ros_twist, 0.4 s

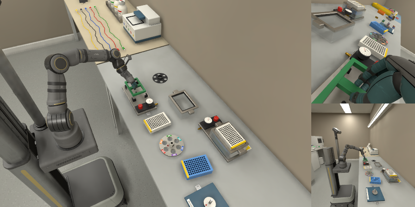R 490 131 927, 31 0 -95, 2 -100 0, 11, tips 13 26 104, 18 49 105, 4 49 106. Base. Camera 176 -755 1820, 30 59 -75, 90 -44 1

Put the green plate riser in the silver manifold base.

twist: {linear: {x: 0.005, y: 0.003, z: -0.003}, angular: {x: 0.00, y: 0.00, z: 0.00}}
gripper: {position: 0.000}
thumb: {thumb_x: 0.000, thumb_y: 0.000, thumb_z: 0.000}
index: {index_x: 0.000, index_y: 0.000, index_z: 0.000}
middle: {middle_x: 0.000, middle_y: 0.000, middle_z: 0.000}
cmd_vel: {linear: {x: 0.003, y: 0.002}, angular: {z: 0.001}}
